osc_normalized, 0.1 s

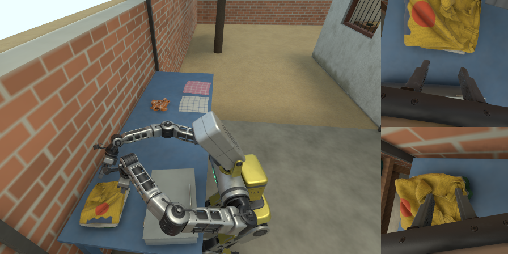R 705 -161 129, 52 46 -72, 20 -89 -41, 38. L 546 -24 196, 31 -14 -94, -21 -98 7, 54. Base. Camera 298 552 1013, -10 -76 -65, -99 14 -1

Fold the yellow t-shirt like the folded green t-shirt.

[-0.005, 0.016, -0.001, -0.031, -0.042, 0.059, 0.30, -0.047, 0.116, 0.031, 0.026, 0.021, -0.019, 0.02, 0.000, 0.000, 0.000]
